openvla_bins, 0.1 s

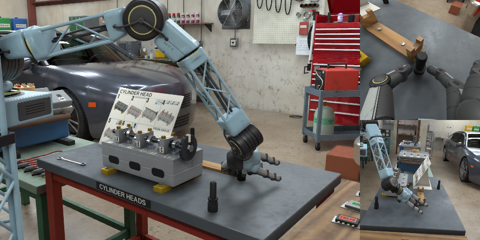R 229 189 1418, 11 47 88, 99 -1 -12, 35, tips 0 -31 176, 30 125 157, 0 28 178, -30 125 157. Camera 524, 0 -98 -21

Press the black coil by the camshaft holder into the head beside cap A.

128 128 128 128 128 128 44 128 129 128 128 128 128 128 127 128 128 128 128
